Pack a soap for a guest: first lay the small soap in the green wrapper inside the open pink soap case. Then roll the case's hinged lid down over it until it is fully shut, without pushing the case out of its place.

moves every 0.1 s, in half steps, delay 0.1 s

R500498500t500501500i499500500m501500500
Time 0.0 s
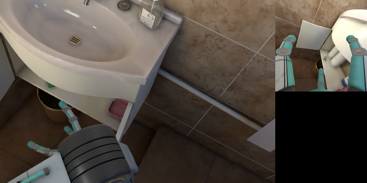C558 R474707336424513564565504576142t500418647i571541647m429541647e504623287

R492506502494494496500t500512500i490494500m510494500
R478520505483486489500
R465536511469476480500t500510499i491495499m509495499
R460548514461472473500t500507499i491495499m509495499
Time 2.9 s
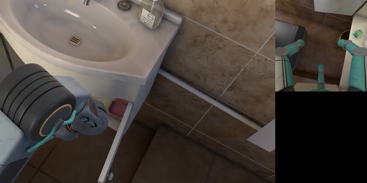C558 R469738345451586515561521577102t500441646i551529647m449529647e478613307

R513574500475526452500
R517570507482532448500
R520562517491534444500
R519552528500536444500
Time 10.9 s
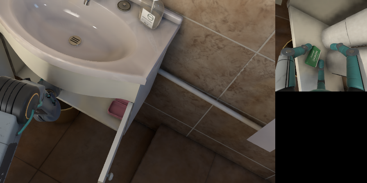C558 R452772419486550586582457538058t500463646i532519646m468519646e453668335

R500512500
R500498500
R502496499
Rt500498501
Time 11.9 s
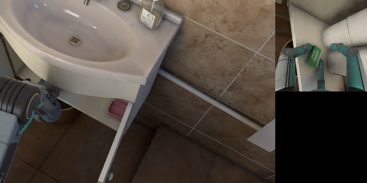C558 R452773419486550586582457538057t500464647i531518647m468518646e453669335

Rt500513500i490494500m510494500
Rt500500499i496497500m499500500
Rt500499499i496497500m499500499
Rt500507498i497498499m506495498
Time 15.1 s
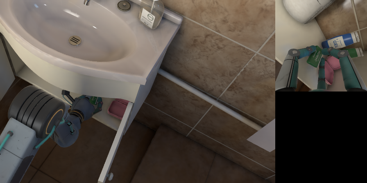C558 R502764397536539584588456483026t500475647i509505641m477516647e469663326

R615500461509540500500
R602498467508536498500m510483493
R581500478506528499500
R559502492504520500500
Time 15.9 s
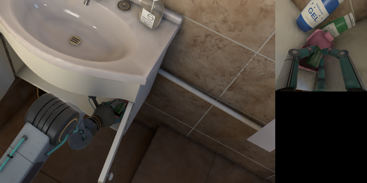C558 R527765391558535573580458456027t500475647i509505641m475515647e478668324

hold
R500498500499498498500
R497502499495488496500
R496506497492480493500
R496510497492480493500
R497510499495484496500m513485493
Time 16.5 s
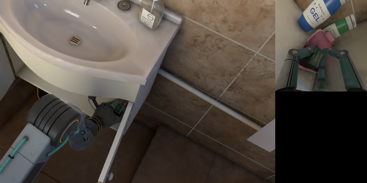C558 R527765391557535575580457459027t500475647i509505641m475515647e479668324

R499510498
R499508498
R500506496
R498502492
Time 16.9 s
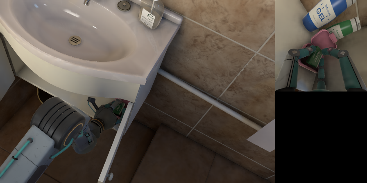C558 R526768391551536578582454467027t500475647i509505641m475515647e481670323

R498500492498500501500
R500500496496500502500
R502500499490500507500
R504500503484500513500
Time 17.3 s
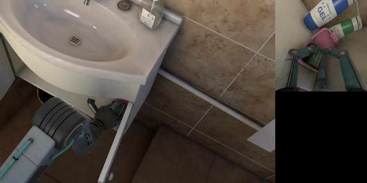C558 R526768390551536578582454468027t500475647i509505641m475515647e482670323

R505500504481500523500
R507500505481500528500
R509500504482502532500
R508502503483504529500
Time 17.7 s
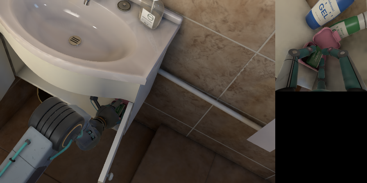C558 R527769390547548574587459472027t500475647i509505641m475516647e481665320

R506502504484504526500
R505502504486504521500
R504502503489502514500
hold
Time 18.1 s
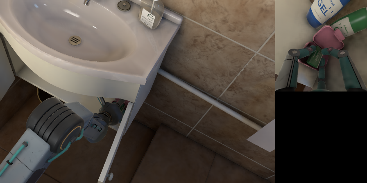C558 R527770391540561568592470473026t500476647i509505641m476516646e481662318

hold
hold
hold
Rt500510497m511489495
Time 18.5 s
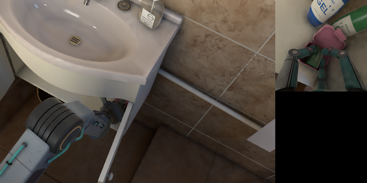C558 R528770391538565566592472474026t500476647i509505641m477516646e481661318

Rt500504499m504495499
Rt500499500i501500500m499500500
R500498500t500497499i503502500m496501500
Rt500496500i505503501m495501500
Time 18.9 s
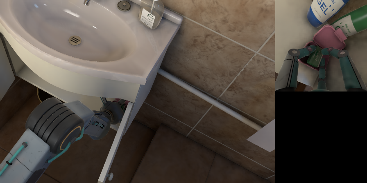C558 R528770391538565566592472474028t500474647i509505641m477518647e481661318

Rt500494499i512507503m492501500
Rt500496500i513508504m491500500
Rt500498500i511507504m490500500
Ri507505502m490500500
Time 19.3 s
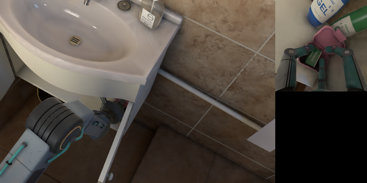C558 R528770391538565566592472474043t500468647i521512644m474518646e481661318

Ri504503502m490500501
hold
Ri502501501m490501501
R501500497
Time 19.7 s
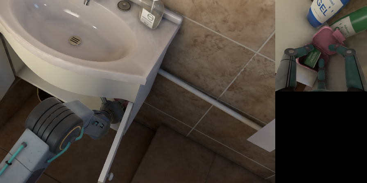C558 R528770391538565566592472474048t500468647i527516647m471517646e481661318

R500492496m490501501
R497482495503502501500
R495470498504502495500m492501501
R488458506510500488500m497501501
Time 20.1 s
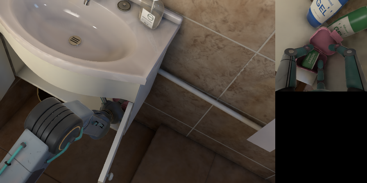C558 R528769391538565566592472474053t500468647i527516647m465518647e480660317

R473460523519500472500m507499500
R461466538530500458500m510497500
R456476545532502450500m509497499
R458480542532504448500
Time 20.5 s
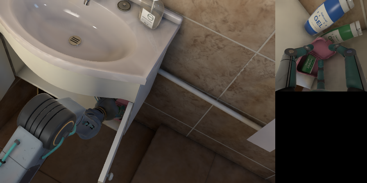C558 R523762395547550573587462470050t500468647i527516647m469517647e476659319

R466482534525504456500
R474486524518504466500
R483492515511502478500m501500500
hold
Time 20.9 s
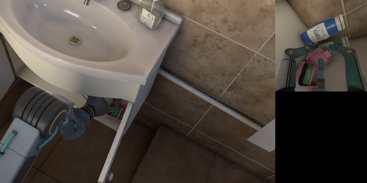C558 R518759401557528577576448462048t500468647i527516647m472516647e471667327

R496496502504500494500
R498496501
R500498500
hold
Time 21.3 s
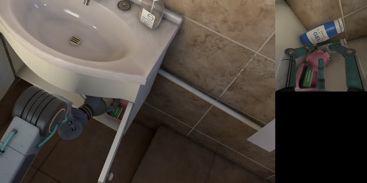C558 R518759401559524577574445461048t500468647i527516647m472516647e470669329

Rt500503500i499500500m501500501
Rt500518502i498500503m507496501
Rt500538498i492498506m503498507
Rt500553488i487496508m509494507
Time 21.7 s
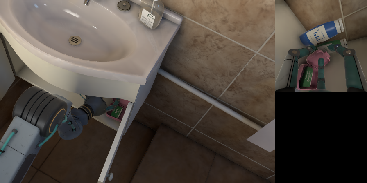C558 R518759401559524577574445461043t500473648i527516648m474515647e470669329

Rt500546482m508495506
Ri491497502
hold
Rt500501500i496498499m504497499
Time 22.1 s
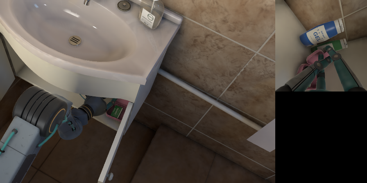C558 R518759401559524577574445461032t500531632i515513656m482510656e470669329

Rt500494504i493495493m505497493
Rt500481512i494494478m505497478
Rt500472515i504498461m500501461
Rt500476511i508501461m496503462
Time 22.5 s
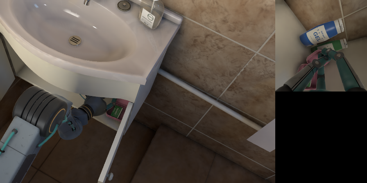C558 R518759401559524577574445461009t500521639i506505642m491504641e470669329

Rt500483508i506505475m495505477
Rt500492503i501503486m499503487
Rt500496500i503502496m497502496
hold
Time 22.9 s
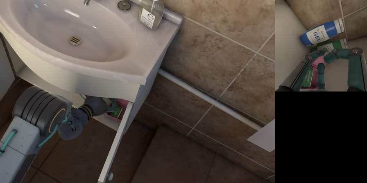C558 R518759401559524577574445461008t500504646i514508610m486508611e470669329

R496502502499502503500
R490512507498502510500i501501500
R487524518496504513500
R493534530496504513500
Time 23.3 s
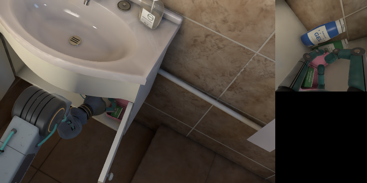C558 R517760402559526577575447461009t500500646i516509608m484509609e469669330

R502538539497504511500
R510532537
R514522527
R512510514
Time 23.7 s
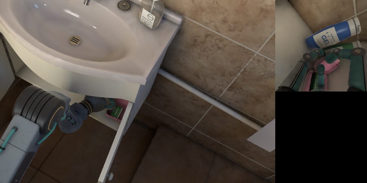C558 R517766408559531575577451460009t500500646i516510608m484509609e468674332

R512502505
R514500497
R518498495
R521498493
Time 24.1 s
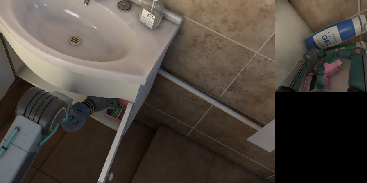C558 R519767409559531575577451460009t500500646i516510608m484509608e469676333

R517498494
hold
R505498497
R501496497
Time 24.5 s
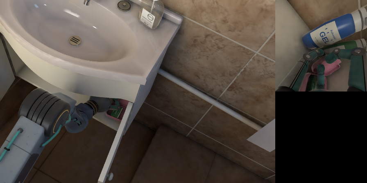C558 R522767408558531575577451460009t500500646i516510608m484509608e471676332

R500494496
R498490492
R496484488
R494480483497500504500
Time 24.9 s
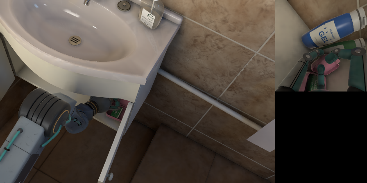C558 R522766408558531575577451460009t500500646i516510608m484509608e471675332

R491476478494502505500
R491472473488502508500
R490474467486504512500
R491474462482504514500
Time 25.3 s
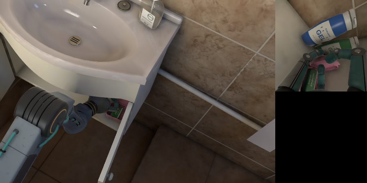C558 R521764404558535574578451461009t500500646i516510608m484509608e470670329

R491480457481506516500
R490486454481506516500
R489492452480506517500
R489500452480506517500
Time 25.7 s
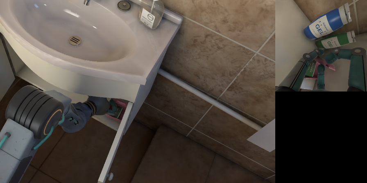C558 R519761398557546568581454463009t500500646i517510608m484509608e469661325

R490506454480506517500
R490516458481506519500
R491522464482506518500
R492526471483506515500
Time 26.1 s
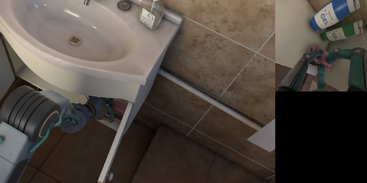C558 R517763389553560559584459466009t500500646i517510608m484509609e468655321

R493526479485504514500
R494522485488504511500
R497516490491502509500
R497508495
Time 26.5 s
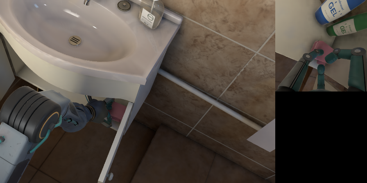C558 R516767386550569553587462467009t500500646i517510608m484509609e468654320

hold
R499500498
Rt500499501
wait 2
R502500504502500499500t500498501
R504500507503500496500
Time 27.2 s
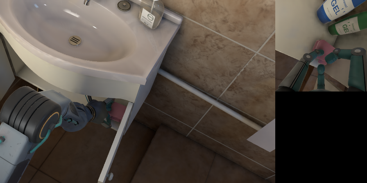C558 R516768385549570552587463467010t500501646i517510608m484509609e468654320

R505500511506500495500
R506502512508500494500
R507502514507500492500t500497502
R506502512507500492500
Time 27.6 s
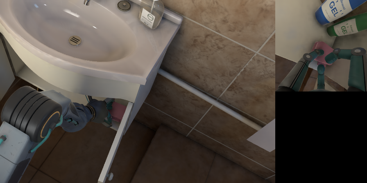C558 R516768387551568554586462466010t500501646i517510608m484509609e468656321

hold
hold
R503500501t500496502
hold
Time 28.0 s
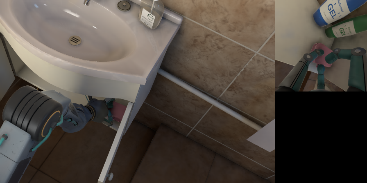C558 R517768388553564556585460465010t500501646i517510608m484509609e468657322

hold
R495492496
R490482489t500496502
R476468479
R463458467499498503500t500500499
R442458453496494505500t500502499
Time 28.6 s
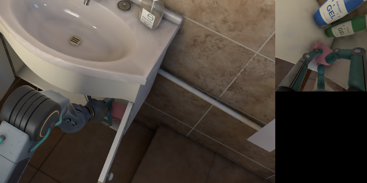C558 R516766387553564556585460465011t500497648i517510608m484509609e467655321

R426462444492492506500t500503499
R412468435489490510500
R409468432488490511500
R406470431488490511500
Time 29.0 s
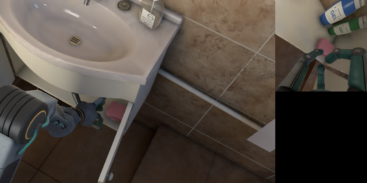C558 R505760379549567555587462470009t500500647i517510608m484509609e461645315

R410470434489490510500
R420474440491492509500
R433478449490492507500
R449484461492494506500
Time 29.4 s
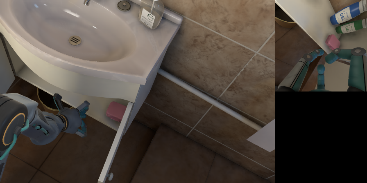C558 R490755368542573554591465477009t500500647i517510608m484509609e454636307

R464488474
R478492484
hold
hold
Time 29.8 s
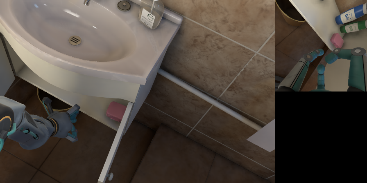C558 R483753362539576552592466480009t500500647i517510608m484509609e450632303

hold
hold
Rt500496502i501500504m499501504
Rt500476507i508505521m492505521
Rt500452508i529517537m471517537
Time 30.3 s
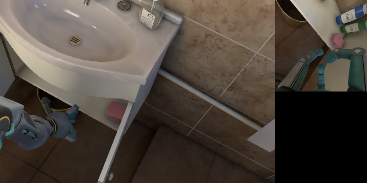C558 R483753362539576552592466480010t500499647i517510609m484509609e450632303

Rt500435500i543525532m457525532
Rt500444493i544526515m455526515
Rt500465491i528516502
hold
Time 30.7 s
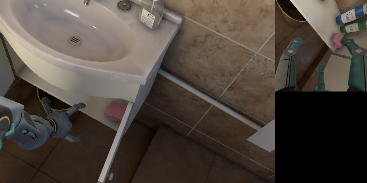C558 R483753362539576552592466480130t500427650i563537648m437537648e450632303

Ri505502499
hold
hold
hold
